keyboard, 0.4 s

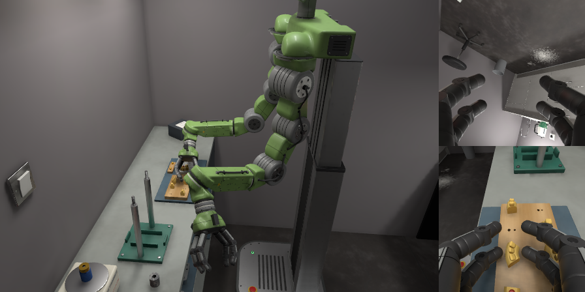R -143 868 1282, -6 57 -82, -100 0 8, 23, tips 18 -20 147, 18 19 147, -18 20 147, -18 -20 147. L 2 755 680, 23 65 -73, 83 26 50, 66, tips 18 41 147, 18 -41 147, -18 -41 147, -18 41 147. Base. Camera 1711, 1 48 88, 100 -1 0

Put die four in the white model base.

R> f4 x16 thumb 0 7 0 index 0 -8 0 middle 0 -6 0 ring 0 6 0
